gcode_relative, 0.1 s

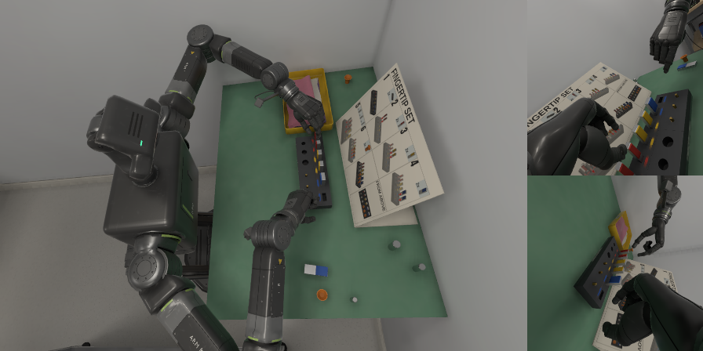R 452 -83 110, 57 -4 -82, 12 99 4, 19, tips 15 23 125, 15 71 126, 6 43 74, -10 40 66, -21 39 60. L 505 177 129, 27 -35 -90, -56 70 -44, 14, tips 15 -26 124, 15 -68 126, 6 -43 74, -10 -40 66, -21 -39 60. Base. Camera 394 -324 846, -9 46 -89, 99 -9 -14

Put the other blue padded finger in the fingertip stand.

T1 G91 G1 X0.0 Y-9.7 Z-1.3 A0.6 B3.4 C-0.1 S19.5
T2 G91 G1 X0.0 Y0.0 Z0.0 A0.0 B0.0 C0.0 S14.6
